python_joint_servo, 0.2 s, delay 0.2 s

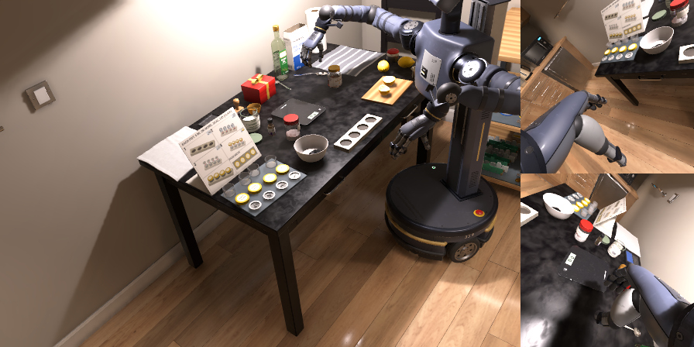R joints 75 87 -55 110 95 -72 2, 472 -400 942, 0 0 -100, 93 37 0, 51, tips 15 14 124, 21 80 126, 4 78 125, -12 80 121, -28 82 109. L joints 47 99 -31 121 93 -65 18, 430 400 940, 0 0 -100, -99 17 0, 96, tips 15 12 123, 21 -106 124, 4 -106 125, -13 -107 122, -28 -104 102. Torso joints 532. Base. Camera 1097 1496 1875, -11 -78 -61, -96 25 -15
right.servo_j([1.302, 1.523, -0.957, 1.927, 1.660, -1.249, 0.035])
right.gripper.move(0.051)
right.move_thumb(0.015, 0.014, 0.124)
right.move_index(0.021, 0.080, 0.126)
right.move_middle(0.004, 0.078, 0.125)
right.move_ring(-0.012, 0.080, 0.121)
right.move_little(-0.028, 0.082, 0.109)
left.servo_j([0.827, 1.735, -0.548, 2.120, 1.623, -1.134, 0.322])
left.gripper.move(0.096)
left.move_thumb(0.015, 0.012, 0.123)
left.move_index(0.021, -0.106, 0.124)
left.move_middle(0.004, -0.106, 0.125)
left.move_ring(-0.013, -0.107, 0.122)
left.move_little(-0.028, -0.104, 0.102)
torso.move(0.532)
base.move(0.000, 0.000, 0.000)

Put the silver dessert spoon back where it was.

right.gripper.move(0.069)
right.move_thumb(0.015, -0.012, 0.123)
right.move_index(0.016, 0.103, 0.124)
right.move_middle(0.005, 0.044, 0.077)
right.move_ring(-0.010, 0.040, 0.070)
right.move_little(-0.021, 0.038, 0.065)
